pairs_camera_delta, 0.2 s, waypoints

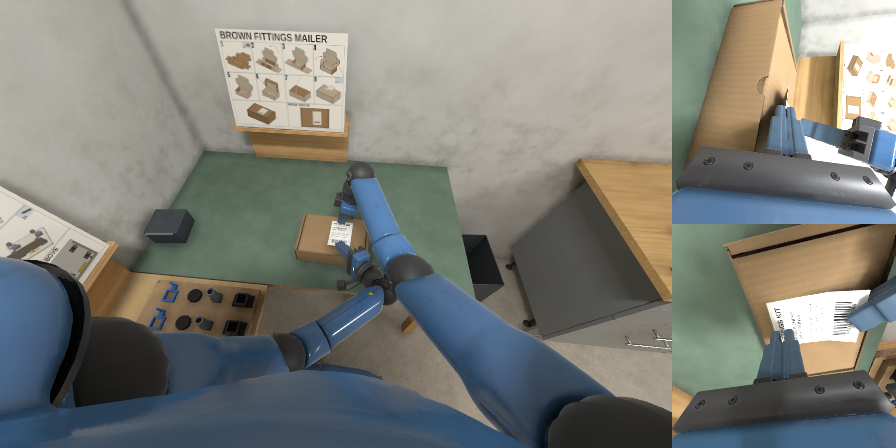R 22 -17 892, -21 54 82, -15 81 -57, 4. L 15 74 853, -55 -51 66, 5 -81 -58, 0. Base. Head 8 55. Camera 835, 0 -57 -82

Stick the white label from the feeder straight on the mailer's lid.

R: position x=+0 y=+14 z=+19 rotation rx=+0.2 ry=-0.1 rz=+0.0 grip=+3 | L: position x=+0 y=+0 z=+0 rotation rx=+0.0 ry=-0.1 rz=+0.0 grip=+1 | base forward=+0 left=+0 turn_left=+0.0 | head pan=-0.1 tilt=+0.0
